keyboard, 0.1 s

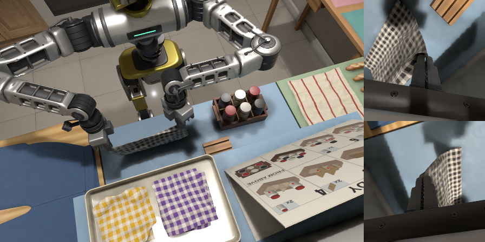R -286 788 241, 8 96 -26, -27 27 92, 2. L -35 787 315, 8 96 -27, 66 -25 -71, 2. Base. Camera 1849, -4 92 39, 100 4 0

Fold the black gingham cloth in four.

R> d1 f5 s6 x2 L> d1 f6 s6
